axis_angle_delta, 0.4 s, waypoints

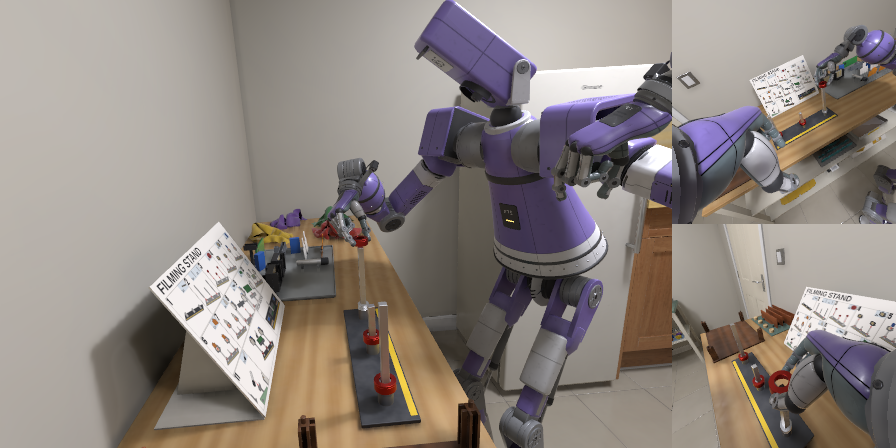R 433 -116 1021, -12 58 -81, 97 24 2, 21, tips 16 22 124, 15 71 125, 7 45 62, -10 44 56. L 259 294 1163, -13 -22 -97, -86 50 0, 29, tips 15 -16 124, 15 -78 125, 7 -43 74, -10 -40 66. Base. Camera 858 626 1283, -43 -87 -25, -89 46 -6

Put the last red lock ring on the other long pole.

right position: 0.1 0.1 -0.9; rotation: -0.89 0.46 -0.05 0.5; gripper: 0.6; thumb: 0.1 1.2 -0.2; index: 0.1 -1.2 -0.3; middle: 0.0 0.0 0.0; ring: 0.0 0.0 0.0
left thumb: -0.1 0.1 0.0; index: 0.0 0.0 0.0; middle: 0.0 0.0 0.0; ring: 0.0 0.0 -0.1
base: 0.0 0.0 0.0
